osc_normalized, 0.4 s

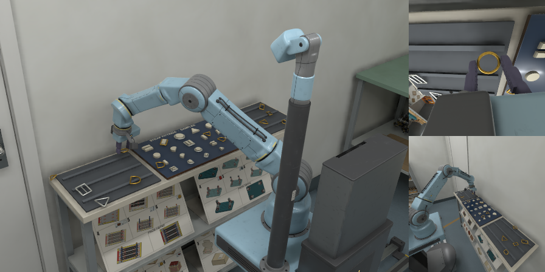R 660 282 903, 17 8 -98, 18 -98 -5, 39. Base. Camera -662 1002 1847, 65 -56 -51, -64 -77 3

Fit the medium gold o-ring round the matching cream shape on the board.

[-0.242, -0.444, -0.025, -0.021, -0.240, -0.020, 0.19, 0.000, 0.000, 0.000]
